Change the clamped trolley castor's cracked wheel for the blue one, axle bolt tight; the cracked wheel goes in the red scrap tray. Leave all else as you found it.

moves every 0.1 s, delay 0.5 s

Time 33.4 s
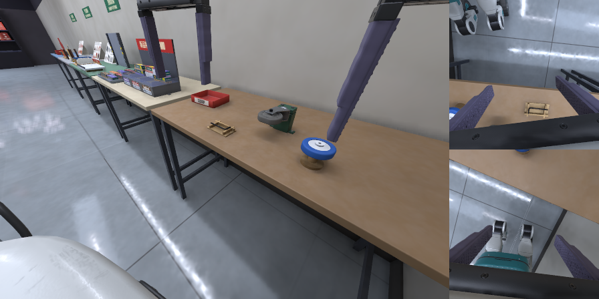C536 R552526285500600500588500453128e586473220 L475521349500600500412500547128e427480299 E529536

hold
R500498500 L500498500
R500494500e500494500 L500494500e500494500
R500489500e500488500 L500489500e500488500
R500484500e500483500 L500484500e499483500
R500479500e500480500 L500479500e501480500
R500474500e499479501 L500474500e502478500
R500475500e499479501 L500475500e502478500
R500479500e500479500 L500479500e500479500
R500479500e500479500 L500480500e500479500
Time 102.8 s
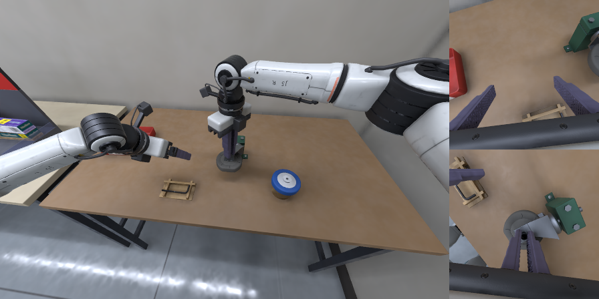C546 R505598340500600500569500573012e570527303 L454602344515582555596500473120e381558266 E500546

R515476500500502500500
R529483499500505500500
R542489499500507500500 L502500500
R549493499499508500500 L507499499
R552495499499509500500 L515498496
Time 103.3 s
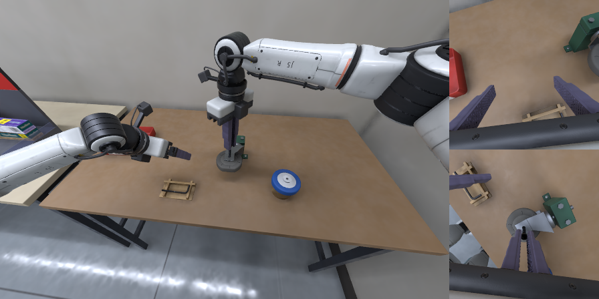C546 R506587340500600500569500573012e570522302 L454602344515582555596500473120e381558266 E500546

R553496499499509499500e539497483 L528496492
R554496500500509499500 L539495490
R554496500500509500500 L547494488e532505531
R554496499499509500500 L550494487
R553495499499508499500 L551493487
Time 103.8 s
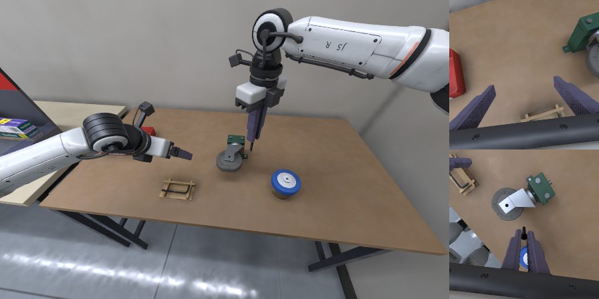C546 R526579340500600500577500564012e586518298 L456602344515582555596500473120e382558267 E500546

R552495499500508499500 L550494487
R550496499500509499500 L548494487
R546496500500508500500e519501482 L544494488
R534497500500505500500e513498486 L532495492
R520498500500503499500 L519498495
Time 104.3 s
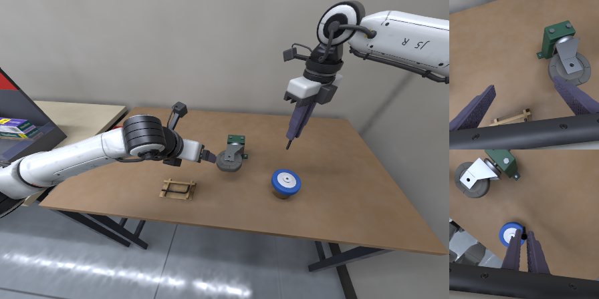C546 R556577340499600500587501550012e607519287 L479599338515582556596500473120e396561281 E500546

R509499500500502499500 L508499497
hold
hold
hold
L501504503
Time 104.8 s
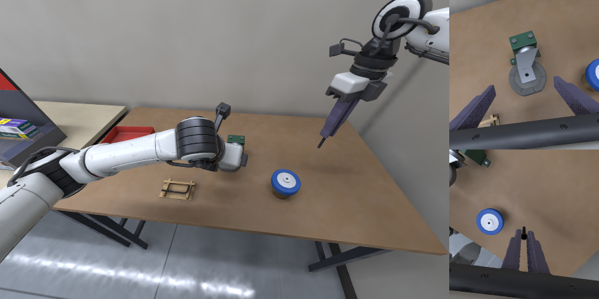C546 R579575340499600500592501538012e618520277 L502596333515582556596500473120e418563293 E500546

L502508506
L503514509
L503519512500501500500
L504520513
L504518513
L503515510
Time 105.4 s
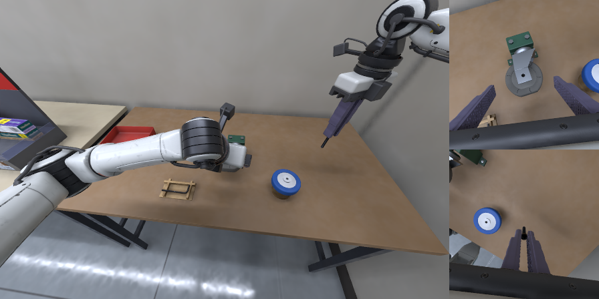C546 R581575340500600500593500537012e619520277 L503596333515582556596500473120e421563294 E500546

L502512507
L502507505
L501504503
hold
hold
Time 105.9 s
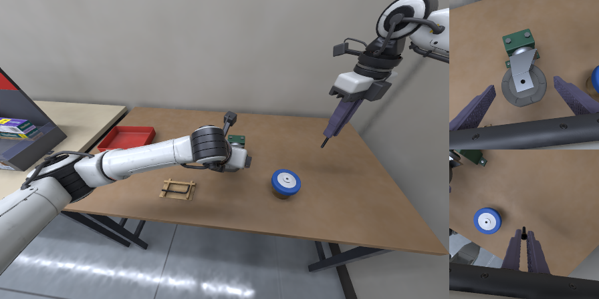C546 R581575340500600500593500537012e619520277 L505606339515582555596500473120e422566293 E500546

L500500500500500500460
L500500500499500500460
L500500500500500500460
L500499501500500500460
L500500500500500500460
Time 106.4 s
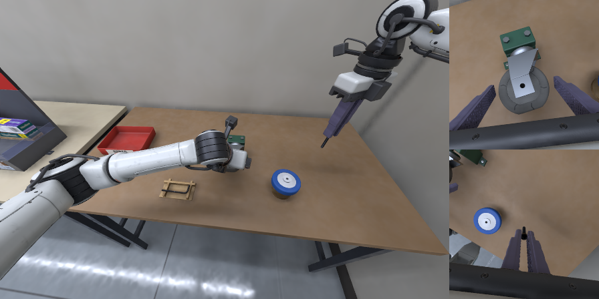C546 R581575340500600500593500537012e619520277 L506610341516582555596500472120e422568292 E500546

L500500500500500500490
L500500500500500500490
L500500500500500500490
hold
hold
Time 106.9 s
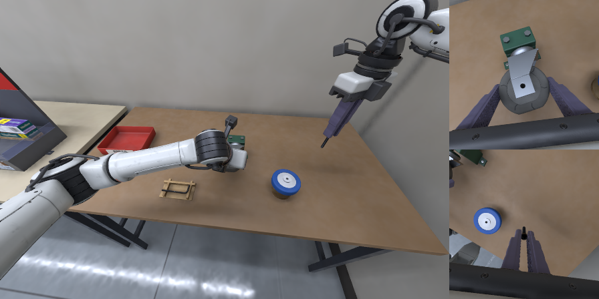C546 R581575340500600500593500537012e619520277 L506610342516582555596500472093e422568292 E500546

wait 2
L500500498
L499499496
L498499491
L497499486
L493499481
L488499479
L477500483
L466499488
